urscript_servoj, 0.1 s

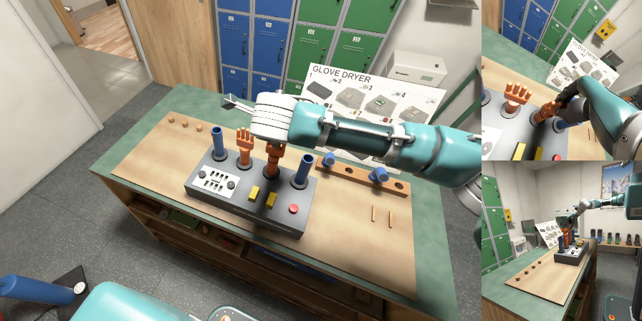R joints 87 14 -92 108 44 -94 101, 524 98 241, 11 4 -99, 99 -13 11, 3, tips 14 37 125, 24 54 126, 6 56 125, -11 42 56, -22 42 51. Torso joints 808. Base. Camera 123 28 663, 56 25 -79, 40 -92 0
servoj([1.5237, 0.2502, -1.6001, 1.8859, 0.7615, -1.6441, 1.7625])
rq_move(247)
set_thumb([0.014, 0.037, 0.125])
set_index([0.024, 0.054, 0.126])
set_middle([0.006, 0.056, 0.125])
set_ring([-0.011, 0.042, 0.056])
set_little([-0.022, 0.042, 0.051])
set_torso([0.808])
set_base([0.000, 0.000, 0.0000])

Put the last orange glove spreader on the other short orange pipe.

servoj([1.5543, 0.2484, -1.6071, 1.8691, 0.8092, -1.6279, 1.7535])
rq_move(255)
set_thumb([0.018, 0.056, 0.118])
set_index([0.022, 0.044, 0.123])
set_middle([0.005, 0.048, 0.122])
set_ring([-0.011, 0.043, 0.056])
set_torso([0.802])
